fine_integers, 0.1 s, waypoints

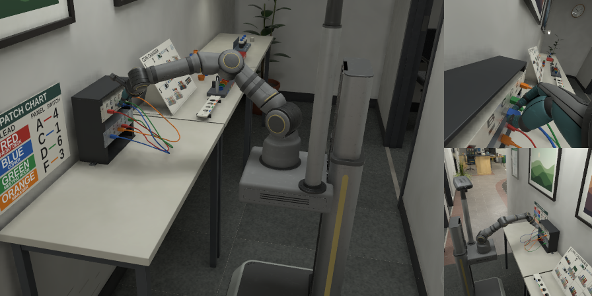R 668 -30 201, 60 -1 -80, 0 -100 2, 3, tips 13 28 104, 14 49 105, 5 38 52. Base. Camera -32 1437 797, 19 -88 -44, -98 -22 2
66764,-2973,20064,29617,124,9920,263,1316,2836,10423,1388,4926,10529,536,3791,5219,0,0,0

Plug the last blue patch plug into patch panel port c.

66902,-3060,19995,29616,124,9929,0,1603,4801,9630,1634,3011,9700,532,3797,5215,-1,3,0
